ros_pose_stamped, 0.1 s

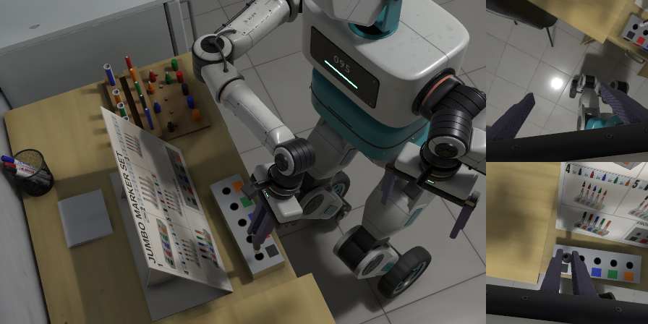R 470 102 148, 33 -9 -94, -25 -97 0, 17. L 249 330 306, 0 0 -100, 33 -94 0, 128. Base. Camera 820 625 1398, -30 -46 -84, -79 61 -6
right_pose: {position: {x: 0.4697, y: 0.1021, z: 0.1483}, orientation: {x: 0.977, y: -0.123, z: 0.174, w: 0.022}}
right_gripper: {position: 0.0167}
left_pose: {position: {x: 0.2487, y: 0.3302, z: 0.3057}, orientation: {x: 0.986, y: 0.168, z: 0.001, w: 0.002}}
left_gripper: {position: 0.1280}
base: {forward: 0.0000, left: 0.0000, turn_left: 0.000}

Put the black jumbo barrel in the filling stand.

right_pose: {position: {x: 0.4685, y: 0.1027, z: 0.1423}, orientation: {x: 0.977, y: -0.122, z: 0.174, w: 0.022}}
right_gripper: {position: 0.0000}
base: {forward: 0.0000, left: 0.0001, turn_left: 0.000}
